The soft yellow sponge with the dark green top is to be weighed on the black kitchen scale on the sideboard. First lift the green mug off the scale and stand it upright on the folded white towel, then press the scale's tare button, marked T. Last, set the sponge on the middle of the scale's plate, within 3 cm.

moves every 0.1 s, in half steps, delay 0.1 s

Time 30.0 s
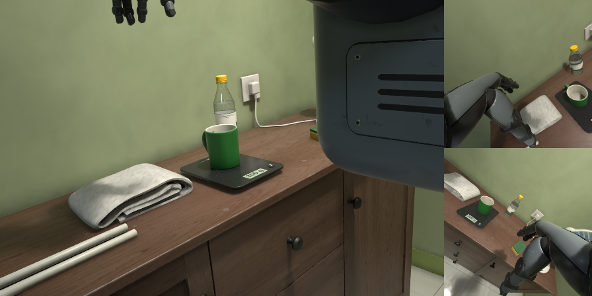C517 R582521460500600499433500574096t517487622i529606624m506607625r482607621e647525389 L468493434500600500567499426096t517513622i529394623m506393625r482393621e448462335

hold
R490504503500504503500
R473510512498510507500
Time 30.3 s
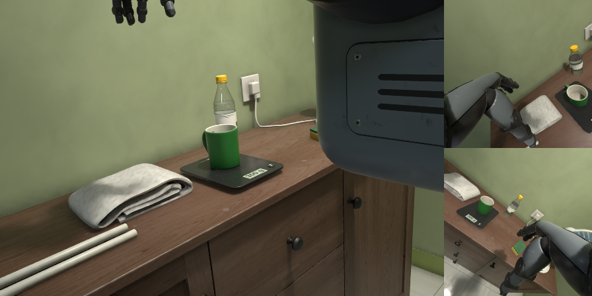C517 R581521460500600499433500575096t517487622i529606624m506607625r482607621e647525389 L468493434500600500567499426096t517513622i529394623m506393625r482393621e448462335

R454516517497516513500
R437522523497522515500
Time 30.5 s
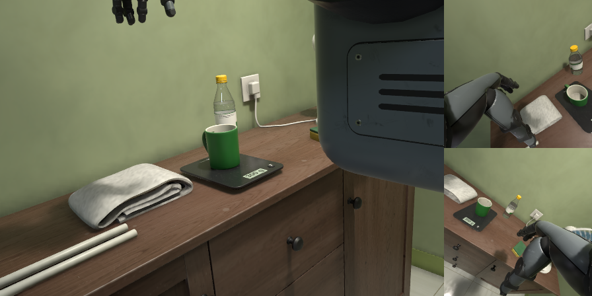C517 R578522461496600498437499578096t517487622i529606623m506607625r482607621e646525390 L468493434500600500567500426096t517513622i529394623m506393625r482393621e448462335

R425526525497526518500
R424526524498528520500
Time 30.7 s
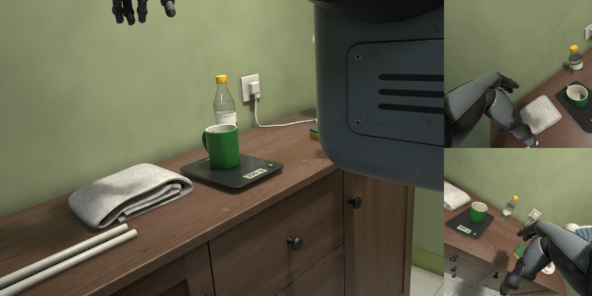C517 R570525464490599497445497583096t517487622i529606623m506607625r482607621e645525392 L468493434500600500567500426096t517513622i529394623m506393625r482393621e448462335

R424526518498530523500
R423526514498530523500
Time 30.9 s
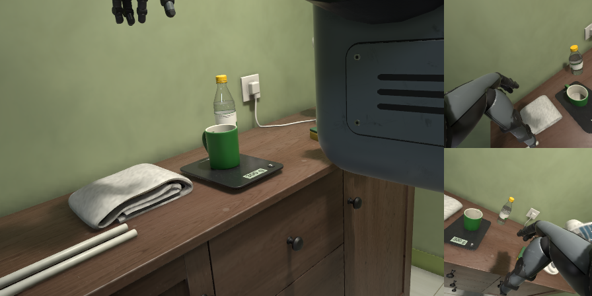C517 R561528467483598498455494589096t517487622i529606623m506607625r482607621e642526395 L468494434500600500567500426096t517513622i529394623m506393625r482393621e448462335

R424524511496528521500
R422524509496528521500
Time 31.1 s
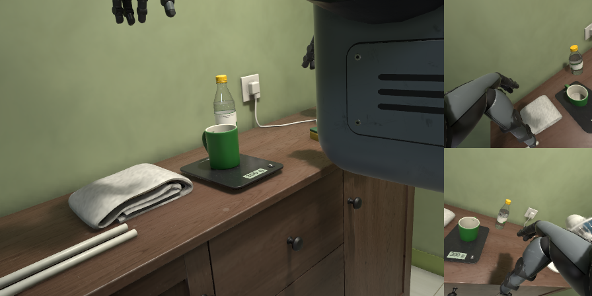C517 R552531468475597499465492594096t517487622i529606623m506607625r482607621e639528398 L468493434500600500567500426096t517513622i529394623m506393625r482393621e448462335

R425526507496528521500
R426524504496530521500
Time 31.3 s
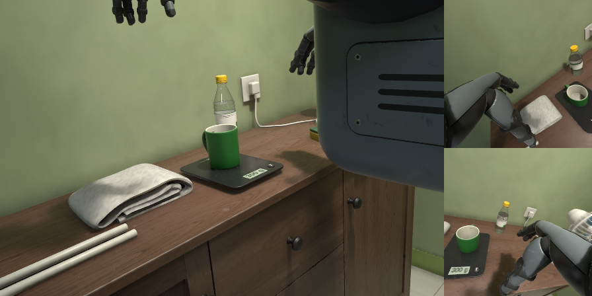C517 R543533469467594500476491597096t517487622i529606623m506607625r482607621e635531401 L468493434500600500567500426096t517513622i529394623m506393625r482393621e448462335

R425522499498530520500
R424524495498528520500
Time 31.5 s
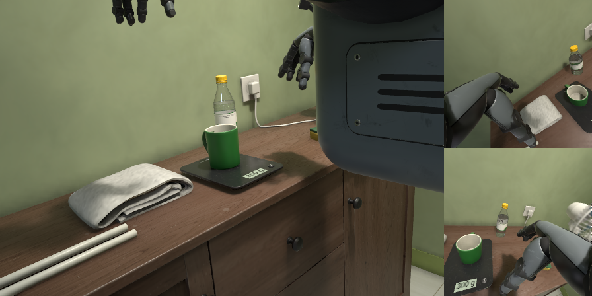C517 R535536470460592503489492599096t517487622i529606623m506607625r482607621e629534403 L468493434500600500567500426096t517513622i529394623m506393625r482393621e448462335

R420526493496528521500
R414526493496528521500
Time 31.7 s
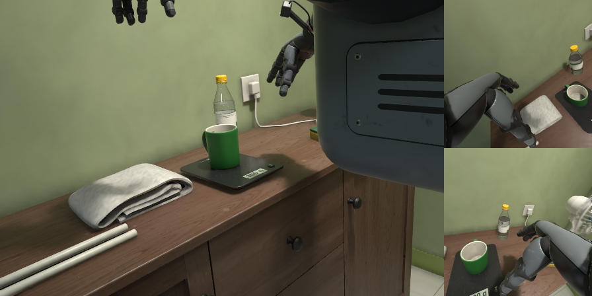C517 R526539469454589507500492600096t517487622i529606623m506607625r482607621e623538404 L468493434500600500567500426096t517513622i529394623m506393625r482393621e448462335

R415530494496526521500
R423534498498526520500
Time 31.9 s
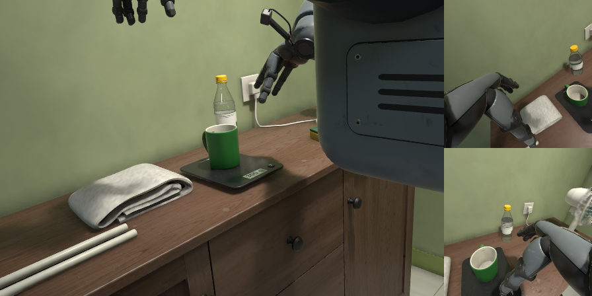C517 R516541469448585511511494599096t517487622i529606623m506607625r482607621e614542405 L468493434500600500567500426096t517513622i529394623m506393625r482393621e448462335

R440534500498524517500
R458530499497520515500
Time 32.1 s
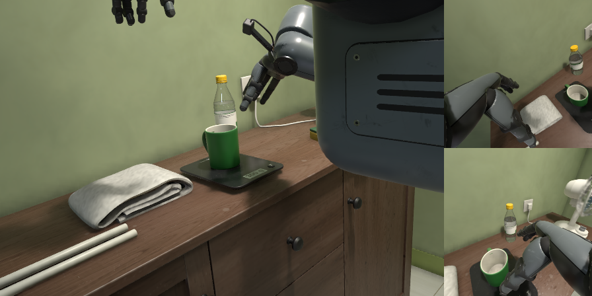C517 R508545469444581516521496598096t517487622i529606623m506607625r482607621e606546404 L468494434500600500567499426096t517513622i529394623m506393625r482393621e448462335

R474524500497514513500
R488516502499510508500
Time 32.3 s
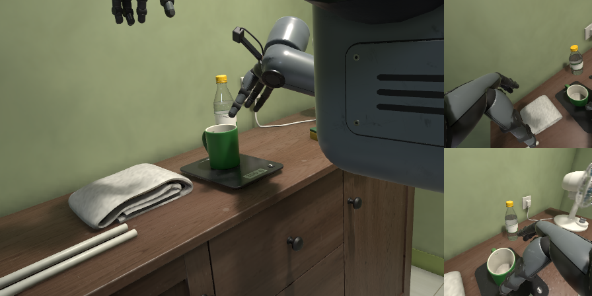C517 R504548469441578519528499596096t517487622i529606623m506607625r482607621e601548402 L468494434500600500567499426096t517513622i529394623m506393625r482393621e448462335

R496510501500506503500
R497506500
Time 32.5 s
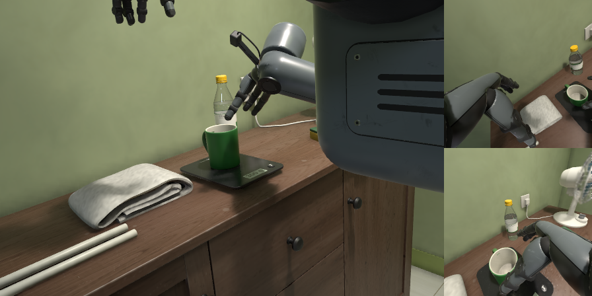C517 R503550469439577520532500595096t517487622i529606623m506607625r482607621e599550401 L468493434500600500567499426096t517513622i529394623m506393625r482393621e448462335

hold
hold
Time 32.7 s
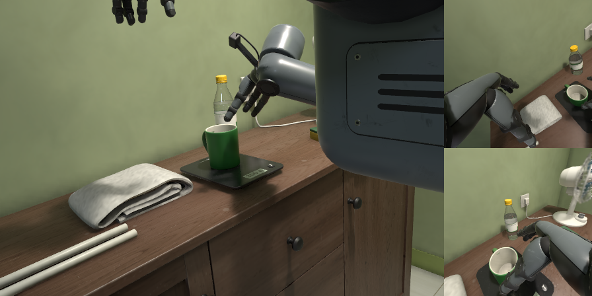C517 R502550469440577521532500595096t517487622i529606623m506607625r482607621e599550401 L468493434500600500567499426096t517513622i529394623m506393625r482393621e448462335

R500500500
R493512504500502503500
R485526507e493500501
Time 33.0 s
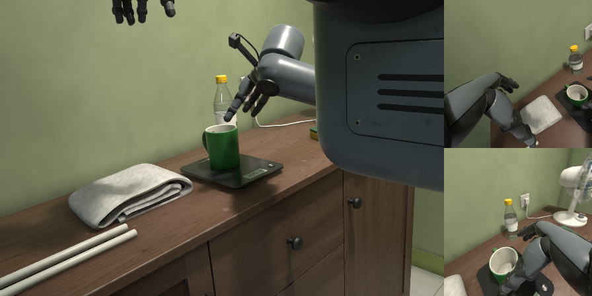C517 R502550469440577521532500595096t517487622i529606623m506607625r482607621e599550401 L468493434500600500567499426096t517513622i529394623m506393625r482393621e448462335

R476540509e490500503
R470548511
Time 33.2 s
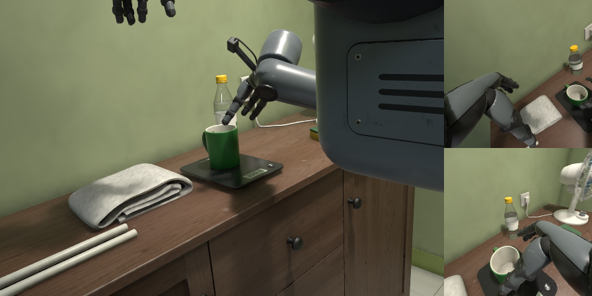C517 R500553470439576521533500594096t517487622i529606623m506607625r482607621e598550400 L468493434500600500567500426096t517513622i529394623m506393625r482393621e448462335

R472546510
R478538508
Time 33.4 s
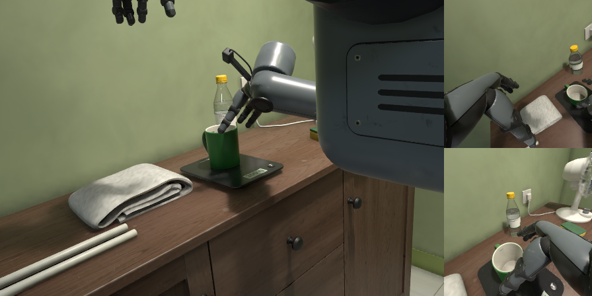C517 R497558471439576521533500594096t517487622i529606623m506607625r482607621e596550401 L468494434500600500567499426096t517513622i529394623m506393625r482393621e448462335

R484530505
R490520503
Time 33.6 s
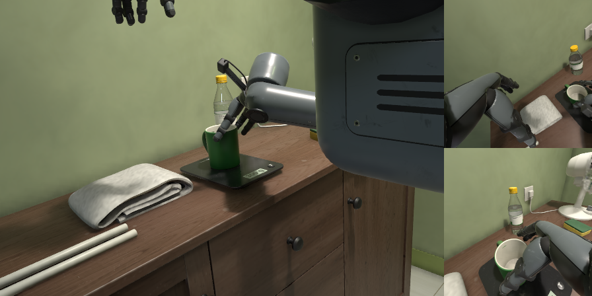C517 R495563472439576521533500595096t517487622i529606623m506607625r482607621e594551400 L468494434500600500567499426096t517513622i529394623m506393625r482393621e448462335

R494510502
R497502500
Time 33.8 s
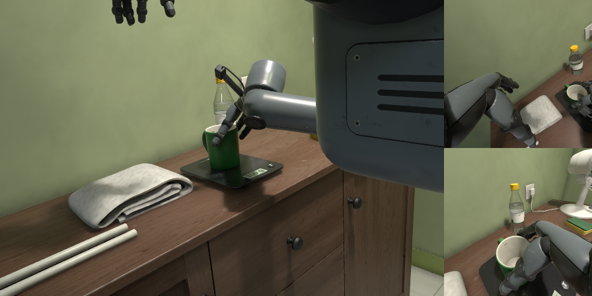C517 R493565472439576521533500595096t517487622i529606623m506607625r482607621e593551400 L468493434500600500567499426096t517513622i529394623m506393625r482393621e448462335

hold
hold
